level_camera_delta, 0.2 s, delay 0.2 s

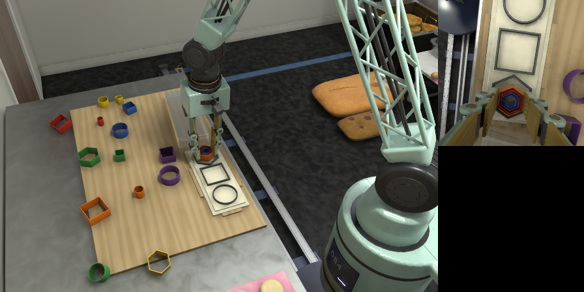R -32 861 909, 0 100 0, -93 0 -36, 43. Base. Camera 925, 1 68 73, 100 -1 0

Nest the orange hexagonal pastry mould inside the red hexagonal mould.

R500500500500500500512 B500500500
